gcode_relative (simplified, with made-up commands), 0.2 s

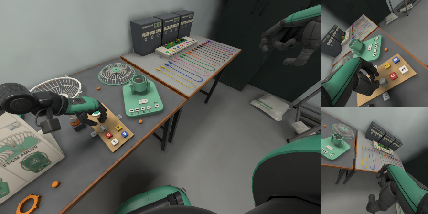R 341 -419 327, 1 0 -100, 100 1 1, 32, tips 15 15 109, 15 80 109, 6 44 74, -10 40 66, -21 39 60. L 448 116 78, 0 0 -100, -51 86 0, 8, tips 15 -37 123, 23 -60 125, 6 -59 124, -10 -40 66, -21 -39 60. Base. Camera 144 -25 468, 61 -23 -76, -30 -95 5

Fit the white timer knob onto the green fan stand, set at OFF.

T1 G91 G1 X0.0 Y0.0 Z0.0 A0.0 B0.0 C0.0 S32.0
T2 G91 G1 X-0.6 Y0.8 Z-6.4 A0.2 B0.1 C-0.3 S18.2
